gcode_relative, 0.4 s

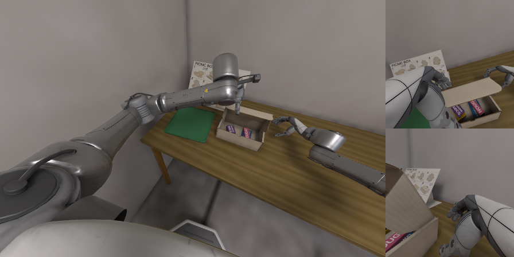R 755 -292 890, 22 58 -78, 95 7 32, 65, tips 12 10 134, 25 91 136, 6 91 135, -12 92 131. L 645 -45 1084, 0 -33 -94, -100 2 -1, 87, tips 10 0 134, 25 -103 135, 7 -103 135, -12 -103 132. Base. Head 17 47. Camera 132 21 1440, 65 20 -74, 29 -96 0

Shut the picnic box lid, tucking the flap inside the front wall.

T1 G91 G1 X27.1 Y22.4 Z-24.0 A-3.1 B0.2 C8.2 S64.7
T2 G91 G1 X11.5 Y-89.7 Z-2.1 A5.0 B2.5 C-8.8 S87.1
